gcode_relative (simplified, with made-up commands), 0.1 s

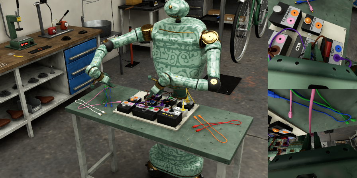R 392 -346 961, -62 25 -74, -25 -96 -12, 11. L 363 -60 927, 8 -61 -79, -99 -12 -1, 10. Base. Camera 1938 888 1877, -75 -50 -43, -54 84 -5

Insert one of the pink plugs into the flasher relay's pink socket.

T1 G91 G1 X2.6 Y-2.4 Z17.6 A0.5 B-4.0 C1.5 S0.0
T2 G91 G1 X0.0 Y0.0 Z0.0 A0.0 B0.0 C0.0 S0.0
